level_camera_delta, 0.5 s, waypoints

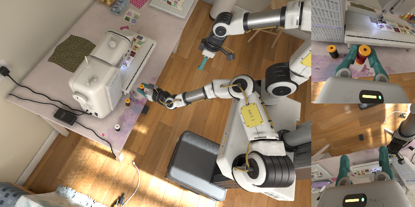R 286 634 521, 0 100 0, -39 0 -92, 72. L 28 852 491, -77 35 54, 57 -1 82, 20. Camera 950, 11 90 43, 99 -12 0

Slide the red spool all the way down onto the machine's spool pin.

R500500500500500500500 L494317486501499501497
